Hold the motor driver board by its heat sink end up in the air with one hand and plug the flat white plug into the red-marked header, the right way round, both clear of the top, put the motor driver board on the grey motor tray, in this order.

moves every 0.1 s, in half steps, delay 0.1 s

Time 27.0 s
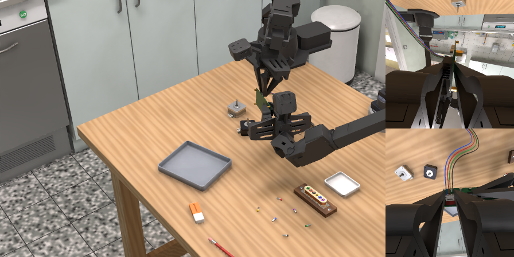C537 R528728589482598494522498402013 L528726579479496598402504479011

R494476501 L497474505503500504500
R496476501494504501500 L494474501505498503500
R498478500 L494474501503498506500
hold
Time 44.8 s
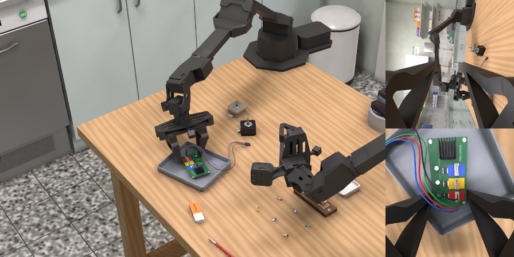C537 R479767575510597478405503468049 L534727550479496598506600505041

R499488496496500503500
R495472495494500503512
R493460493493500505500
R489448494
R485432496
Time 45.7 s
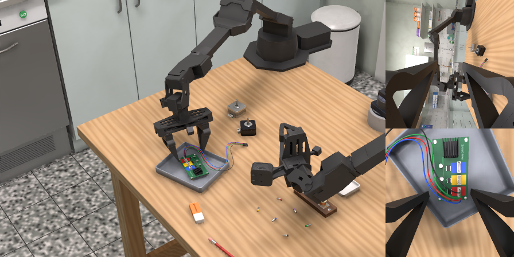C537 R478762576510597479405503468066 L534727550479496598506600505041

R496344539
R499354547490500503500
R501374546
R501406532
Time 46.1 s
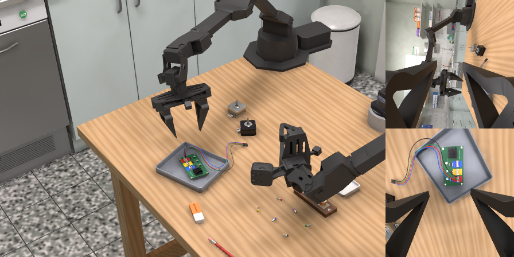C537 R478745582510597478405503468066 L534727550479496598506600505041

hold
R503450506
hold
hold
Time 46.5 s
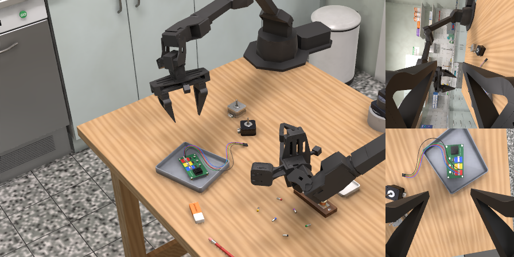C537 R478740585510597478405503468066 L534727550479496598506600505041

R502456500
hold
hold
hold
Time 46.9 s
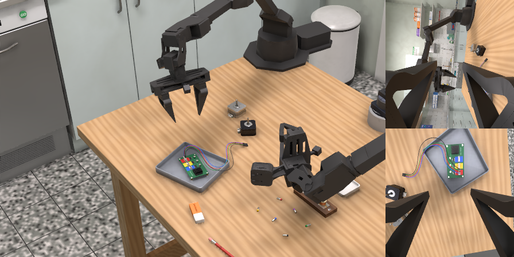C537 R478740585511597479405503468066 L534727550479496598506600505041

hold
hold
hold
hold
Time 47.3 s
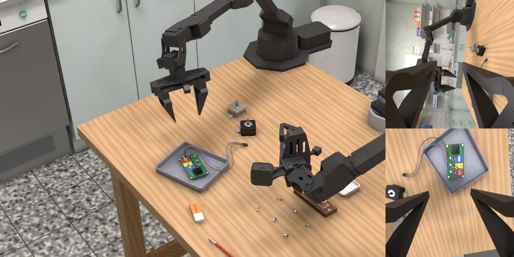C537 R478740585511597479405503468066 L534727550479496598506600505041

done
